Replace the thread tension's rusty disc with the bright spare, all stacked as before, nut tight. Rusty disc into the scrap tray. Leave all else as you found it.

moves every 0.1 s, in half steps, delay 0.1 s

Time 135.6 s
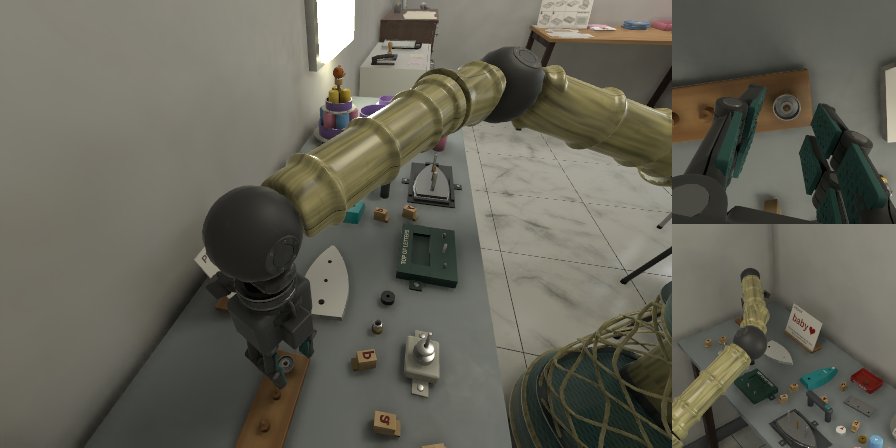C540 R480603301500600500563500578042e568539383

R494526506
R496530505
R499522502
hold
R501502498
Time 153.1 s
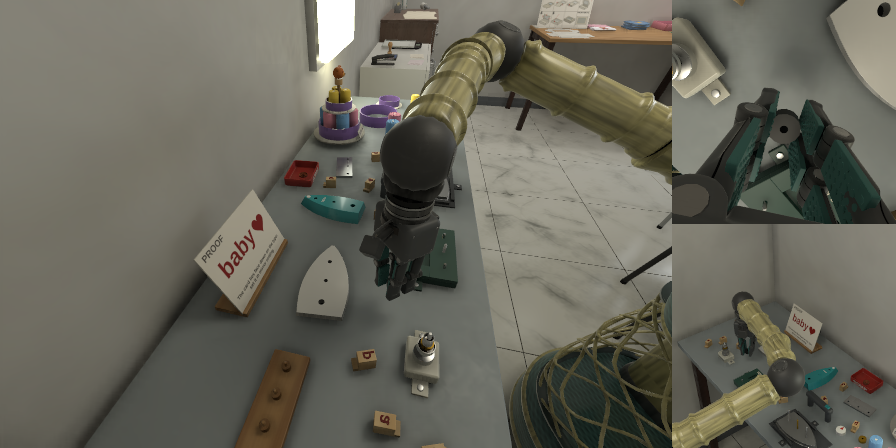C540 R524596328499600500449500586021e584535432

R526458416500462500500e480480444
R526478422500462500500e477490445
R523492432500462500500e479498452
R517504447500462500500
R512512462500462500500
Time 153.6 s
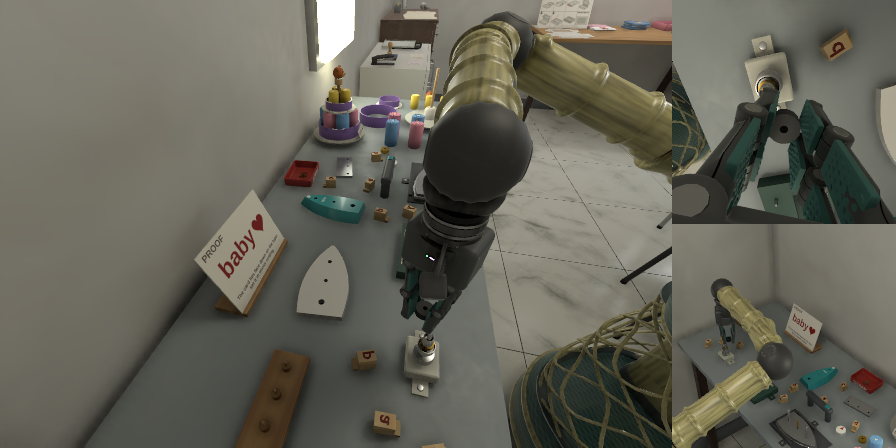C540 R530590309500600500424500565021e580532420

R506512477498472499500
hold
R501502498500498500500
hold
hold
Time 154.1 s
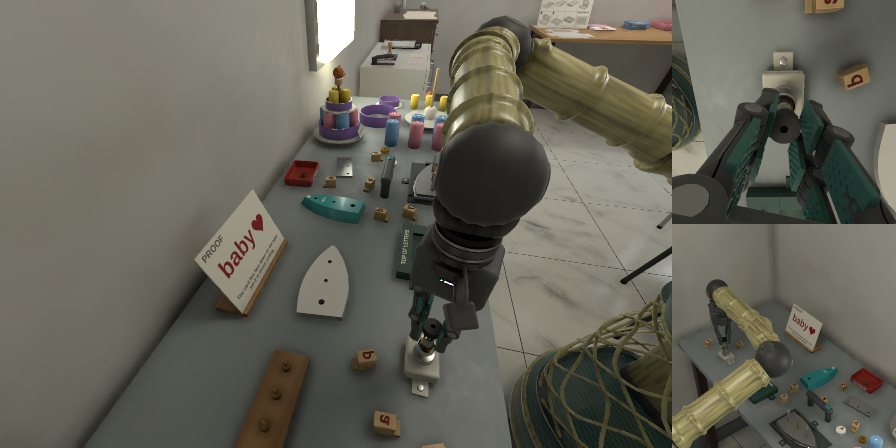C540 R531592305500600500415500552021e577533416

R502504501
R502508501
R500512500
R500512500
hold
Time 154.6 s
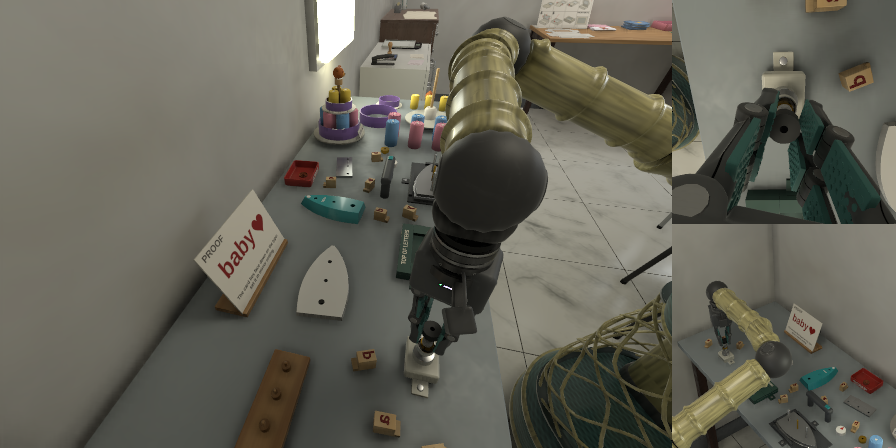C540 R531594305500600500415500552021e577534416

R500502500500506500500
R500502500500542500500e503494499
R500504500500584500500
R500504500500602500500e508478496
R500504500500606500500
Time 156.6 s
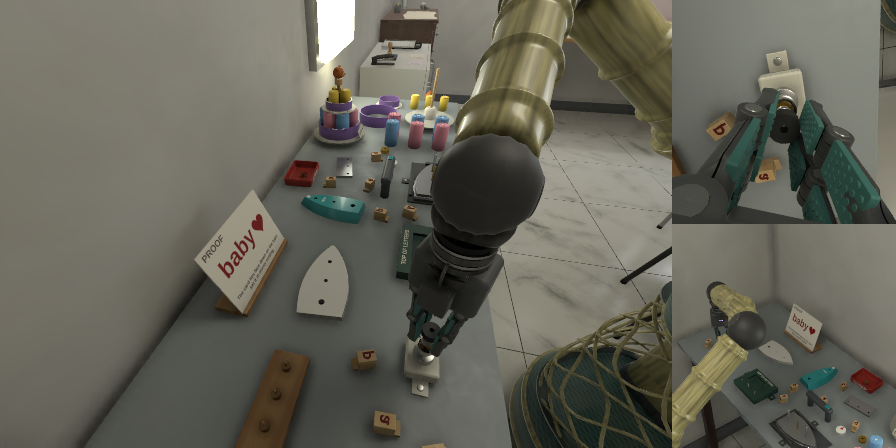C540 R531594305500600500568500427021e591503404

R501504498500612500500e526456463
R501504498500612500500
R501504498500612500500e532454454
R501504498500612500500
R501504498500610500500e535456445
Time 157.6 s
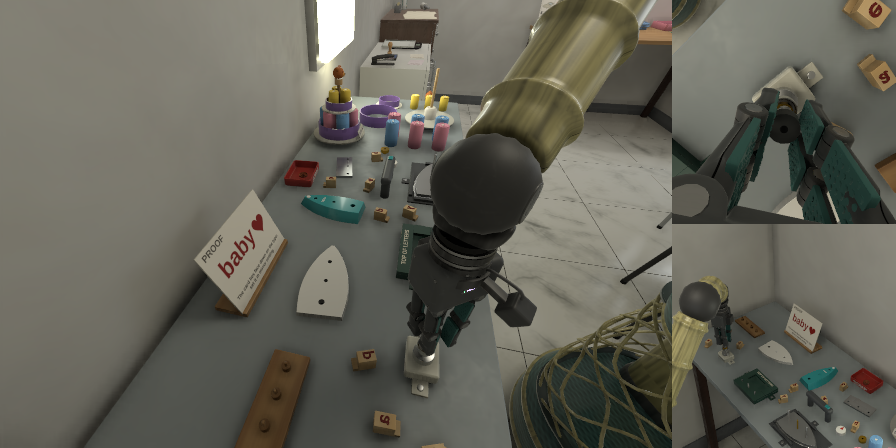C540 R531594305500600499403500475021e608480378

R501504498502612501500e541474417
R501504498500612500500
R501504498500610500500e540482412
R501504498502590501500
R501504498502546501500
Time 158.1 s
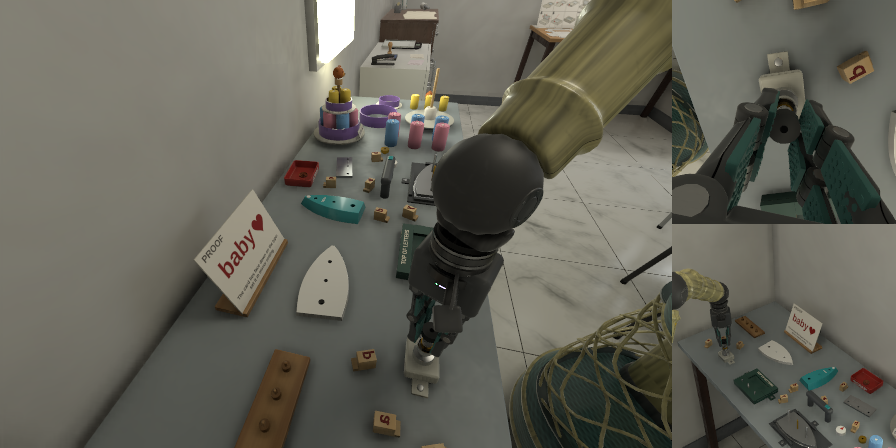C540 R531594305500600499428500570021e619473356

R501504498500514500500
hold
hold
R501504498500498500512
hold
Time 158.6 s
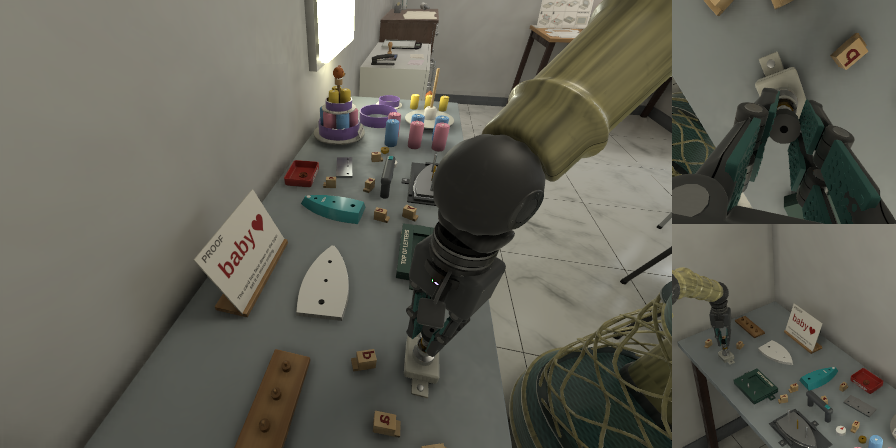C540 R531594305500600499438500578021e622472351

hold
hold
R502498501500480500500
R500498500500436500500e475508553
R500500500501402498500e461514579
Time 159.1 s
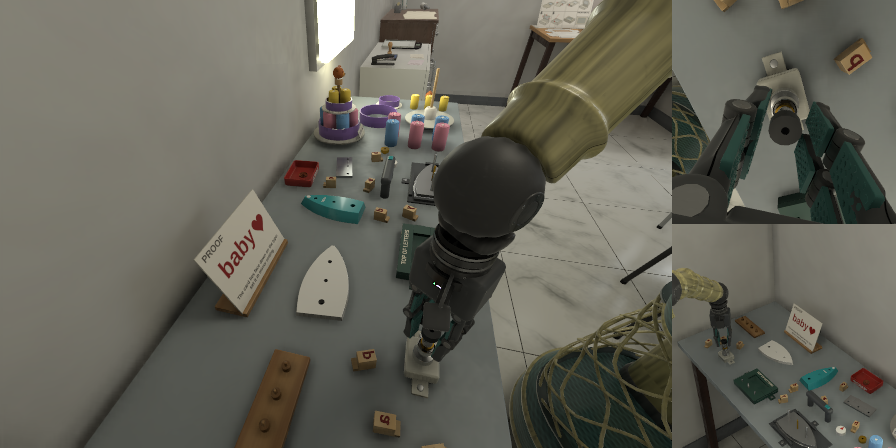C540 R531595304500600500428500570033e621473352

R499502502501390498500
R500500500500390500500e459524583
R501498498500390500500
R500498500500390500500e459534579
R501500498500390500500
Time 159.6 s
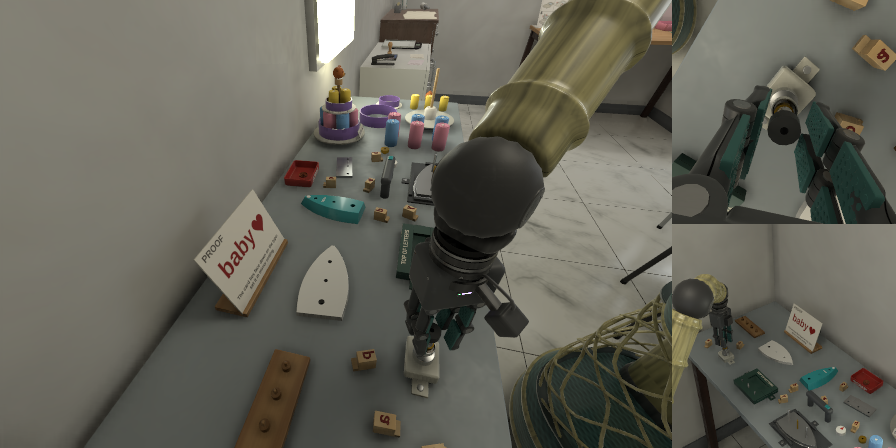C540 R531594305500600500403500476033e611478373

R500500500500390500500e460542570
R500500500500390500500
R500500500500390500500e461546560
R501500498500390500500
R500502500501390498500e465548549
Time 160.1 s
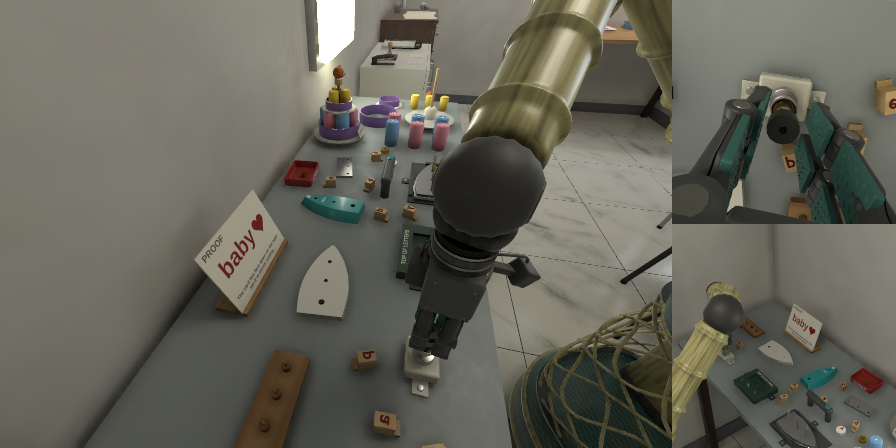C540 R531594305500600500472500404033e600489391

R500502500501390498500
R500500500500390500500e470550542
R501498498500388500500
R500500500500390500500e473546533
R500500500500390500500
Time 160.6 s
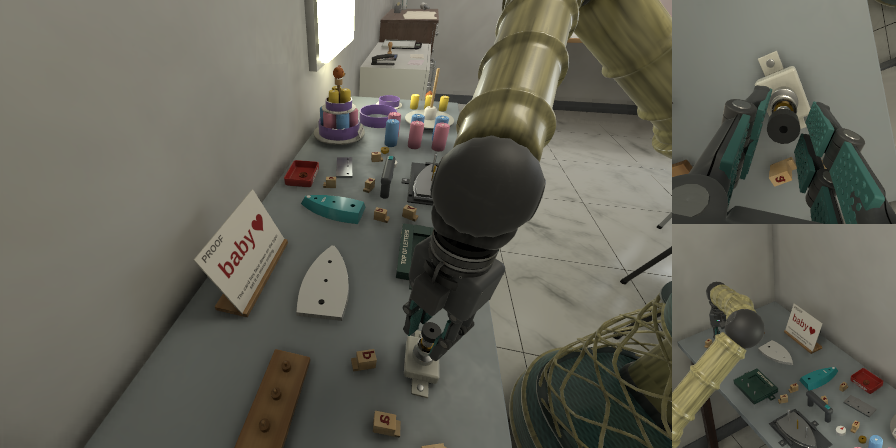C540 R531594305500600500568500427033e592502403

R502500501500390500500e477544528
R503500499500388500500
R501502498500390500500e480544520
R500500500500394500500
R500500500500394500500e481540517
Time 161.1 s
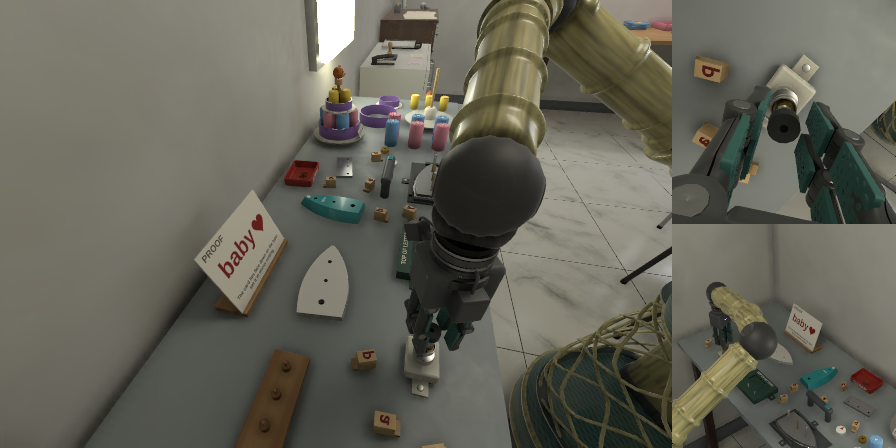C540 R531594305500600500598500521033e586513410

R500500500502396501500
R500500500500396500500e484536514
R501500498500396500500
R500500500500394500500e485536512
R500500500500394500500
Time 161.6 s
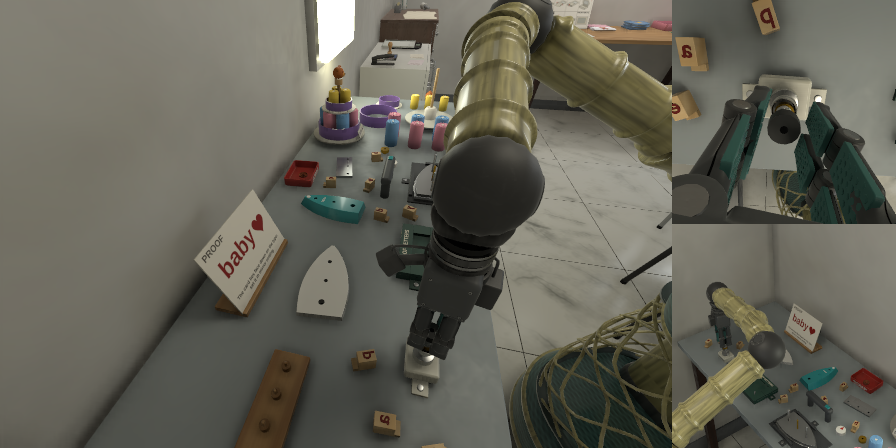C540 R531594305500600500537500593033e581523413

R500500500500394500500e488534510
R501500498500396500500
R501500498500396500500e489530507
R500498500500394500500
R502500501500398500500e491530507
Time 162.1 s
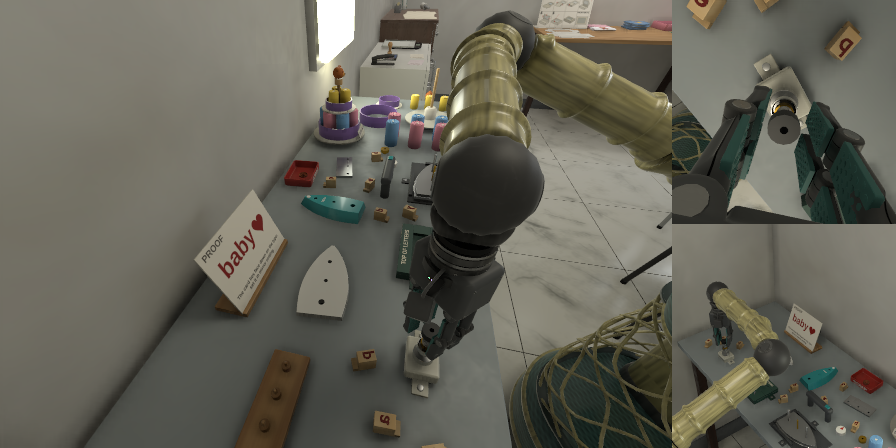C540 R531594305500600500443500582033e578531416

R500500500500430500500
hold
hold
hold
R502500501500500500467
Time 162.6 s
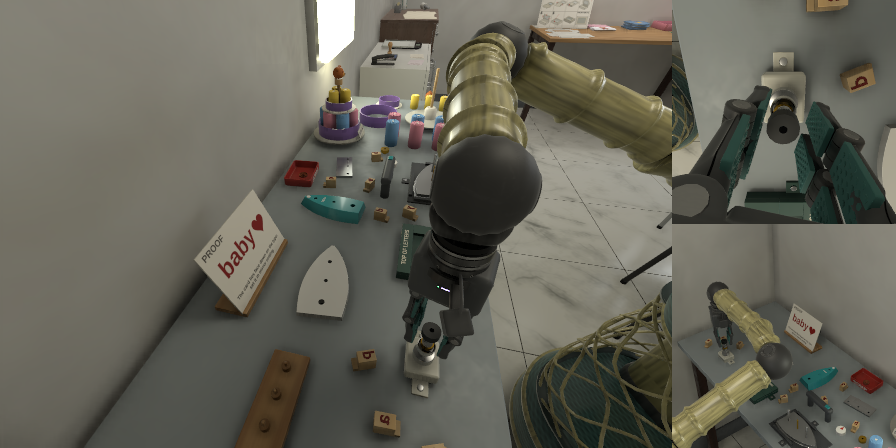C540 R531594305500600500415501552033e577535417

hold
R500498500
hold
R500498500499502502500
R500498500499536502500
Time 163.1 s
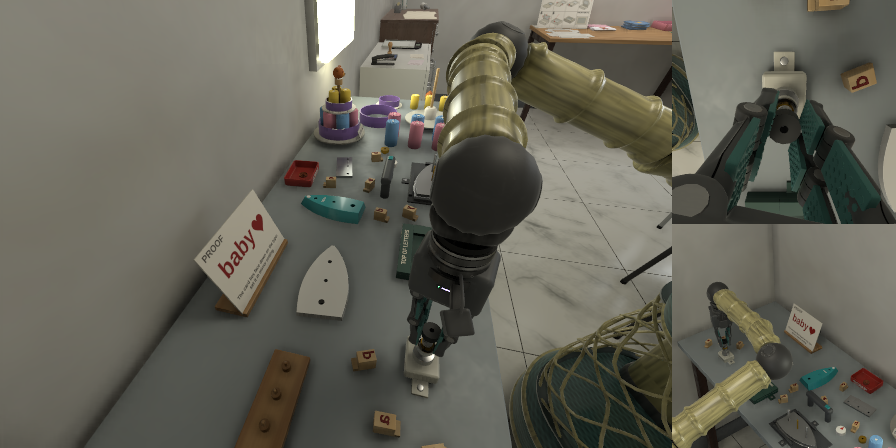C540 R531594305500600500415501552022e577535417

R500498500500578500500e506480496
R500498500500600500500
R500498500500604500500e509474493
R500498500500606500500
R500498500500606500500e510470491
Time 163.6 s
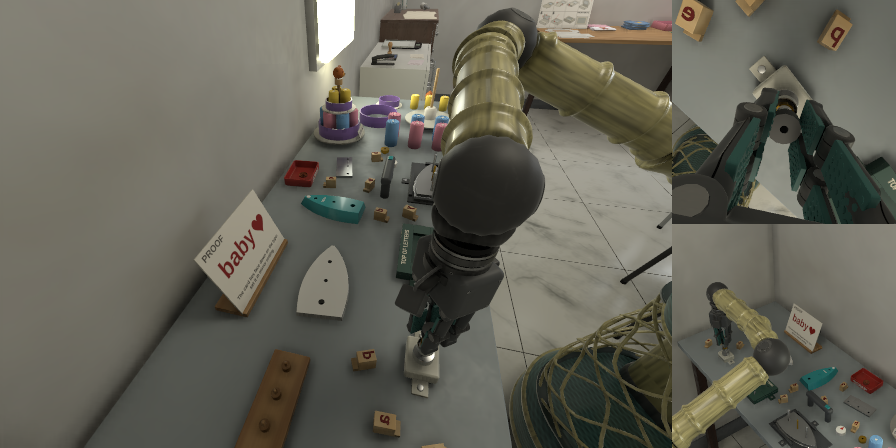C540 R531594305500600500475500597021e579530416

R500498500500606500500
R500498500500606500500e510470489
R500498500500604500500
R500498500500606500500e513468488
R500498500500606500500
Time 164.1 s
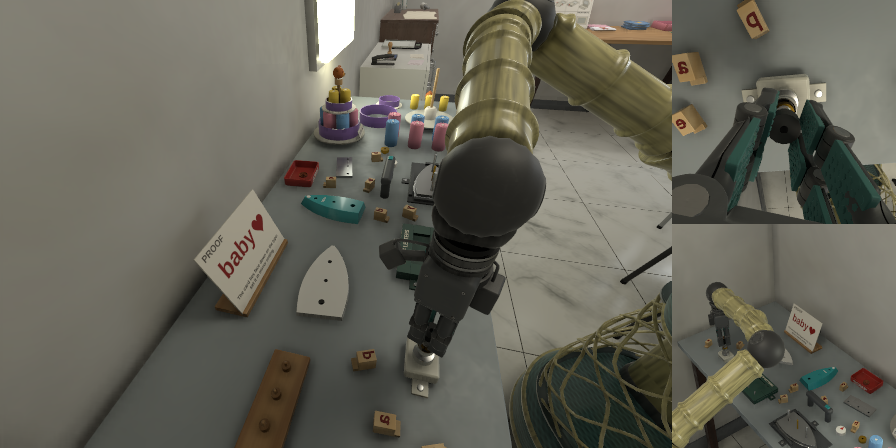C540 R531595305500600500566500575021e582522413

R500500500500606500500e516464485
R500500500500606500500
R500500500500608500500e518462481
R500500500500610500500
R500500500500612500500e521458478
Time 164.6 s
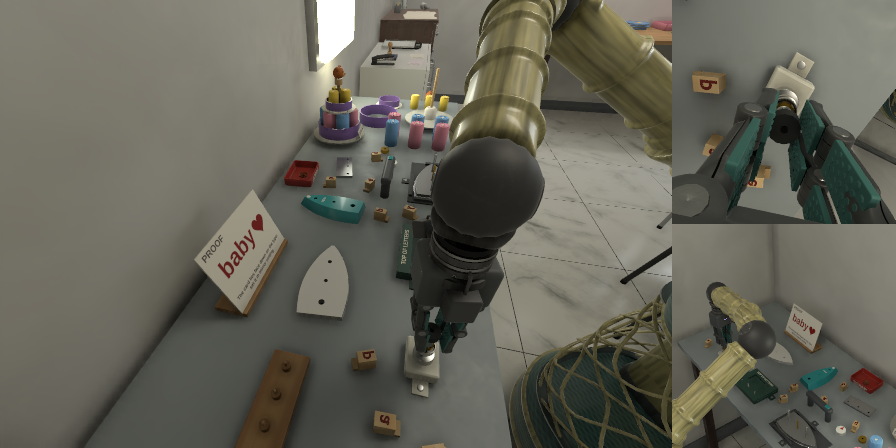C540 R531595305500600500596500474021e587510408

R500500500500610500500
R500500500500610500500e523456472
R501500498500610500500
R501500498500610500500e527456465
R501500498500610500500
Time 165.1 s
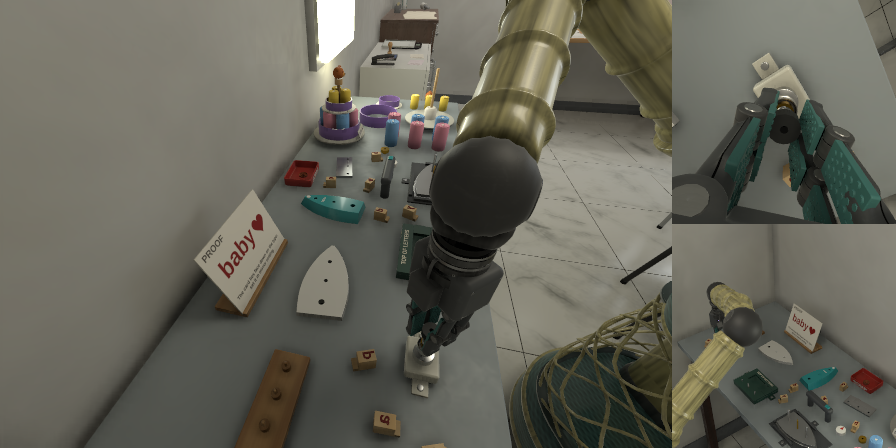C540 R531595305500600500537500407021e592500401

R501500498500610500500e530454458
R501500498500610500500
R501500498500610500500e534456448
R501500498501612498500
R501500498501612498500e535458438
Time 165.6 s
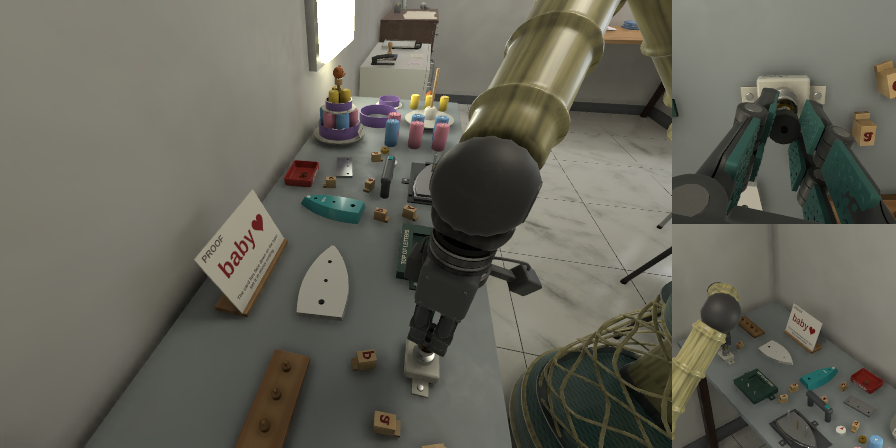C540 R531595305500600499431500428021e603486387

R501500498502610501500
R501500498502610501500e538462429
R501500498502610501500
R501500498503610499500e542470419
R501500498503610499500
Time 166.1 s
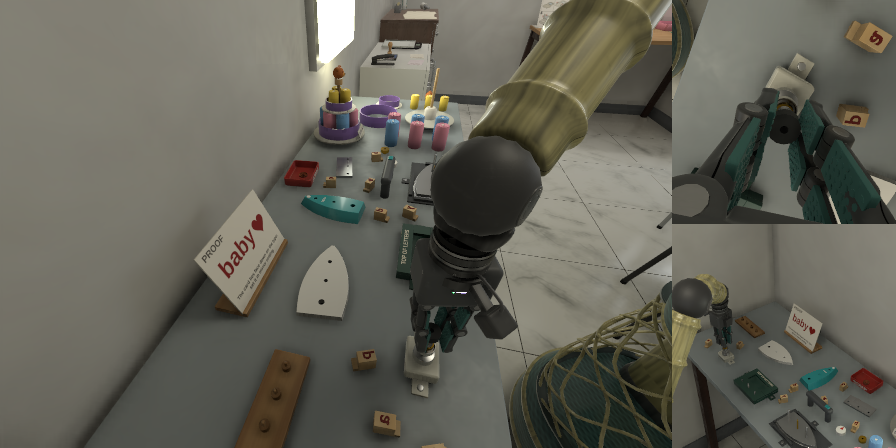C540 R531595305500600499401500513021e611477372

R501500498500610500500e541480415
R501500498502596501500
R500498500502556501500
hold
hold
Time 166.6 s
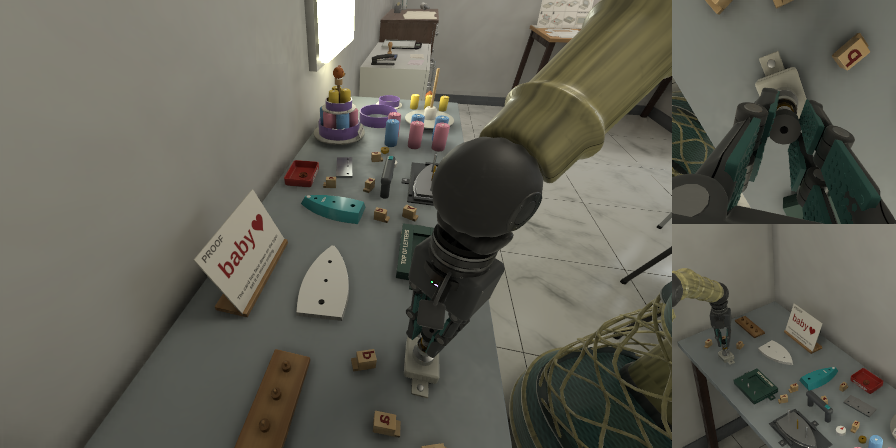C540 R531595305500600499438500578021e621473353

hold
hold
R500498500500500500512
Re496500505
hold
hold
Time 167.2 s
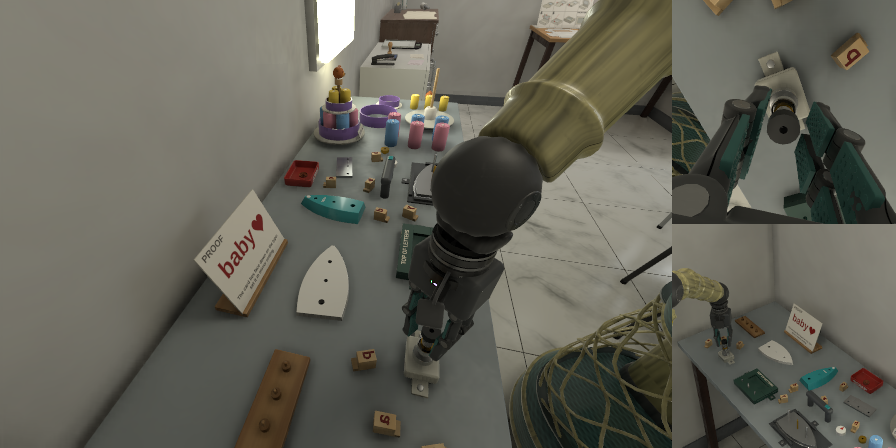C540 R531595305500600499438500578033e621473353

R501502498500486500500
R501502498500444500500e478508543
R500500500500406500500
R499500502500392500500e459522583
R500500500500390500500
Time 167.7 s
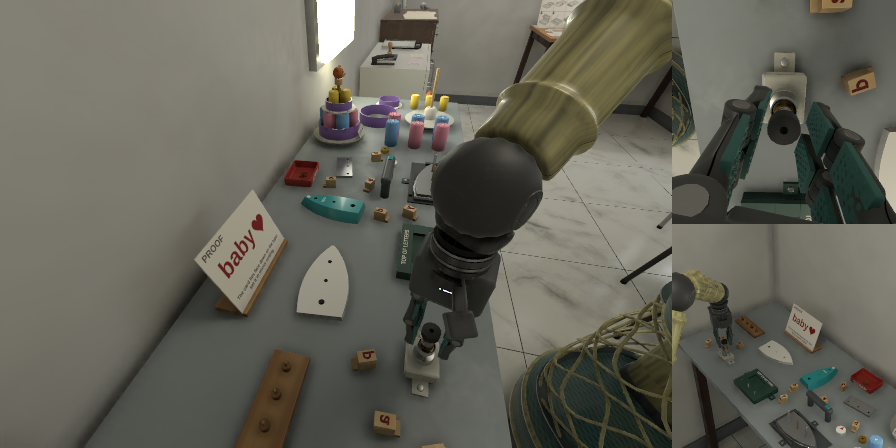C540 R531595305500600499408500540033e617474361

R501500498500390500500e456532580
R500498500500390500500
R500500500500388500500e459540572
R501500498500390500500
R500500500500390500500e460544562
